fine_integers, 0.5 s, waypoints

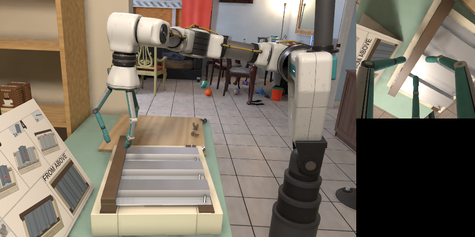R 554 279 160, 5 4 -100, -96 -28 -6, 55, tips 0 -34 200, 29 17 200, -29 17 199. Base. Camera 257 992 483, 18 -93 -32, -98 -21 4
55379,27940,15953,-24648,18510,-245,5524,0,-3404,19968,2947,1717,19959,-2908,1746,19936,0,0,0

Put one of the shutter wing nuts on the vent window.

55360,27804,15974,-24651,18514,-253,5527,0,-3439,19976,2917,1765,19926,-2904,1731,19942,-4673,2447,1
